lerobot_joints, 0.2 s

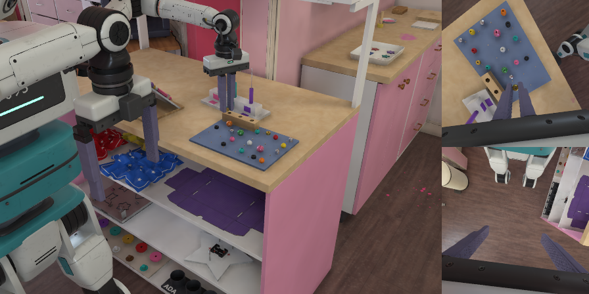R joints 113 7 -87 93 -67 94 -93, 370 37 235, 0 0 -100, 0 100 0, 128. L joints 67 117 -74 108 -81 82 -38, 229 590 101, 0 0 -100, -48 -87 0, 14. Torso joints 378. Base. Camera 853 -380 665, -47 71 -52, 84 55 -1
{"right_j1.pos": 112.7, "right_j2.pos": 7.2, "right_j3.pos": -87.3, "right_j4.pos": 92.6, "right_j5.pos": -67.1, "right_j6.pos": 94.3, "right_j7.pos": -93.2, "right_grip.pos": 100, "left_j1.pos": 66.6, "left_j2.pos": 117.3, "left_j3.pos": -74.0, "left_j4.pos": 107.7, "left_j5.pos": -81.4, "left_j6.pos": 81.9, "left_j7.pos": -37.6, "left_grip.pos": 11, "t1.pos": 378.5, "forward.pos": 0.0, "left.pos": 0.0, "turn_left.pos": 0.0}

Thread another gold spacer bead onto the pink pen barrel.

{"right_j1.pos": 112.9, "right_j2.pos": 7.2, "right_j3.pos": -87.2, "right_j4.pos": 92.5, "right_j5.pos": -67.0, "right_j6.pos": 94.4, "right_j7.pos": -93.2, "right_grip.pos": 100, "left_j1.pos": 67.6, "left_j2.pos": 121.0, "left_j3.pos": -72.6, "left_j4.pos": 101.8, "left_j5.pos": -79.4, "left_j6.pos": 85.7, "left_j7.pos": -53.4, "left_grip.pos": 8, "t1.pos": 377.2, "forward.pos": 0.0, "left.pos": 0.0, "turn_left.pos": 0.0}
